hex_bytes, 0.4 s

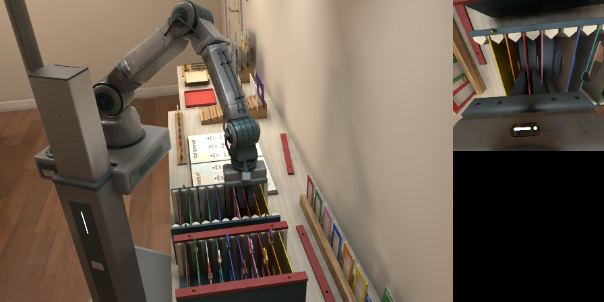R 16 730 922, 0 100 1, -99 1 -12, 14. Base. Camera 847, -3 52 85, 100 5 0

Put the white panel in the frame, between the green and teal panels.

7F57F8710800800800DF1800800800
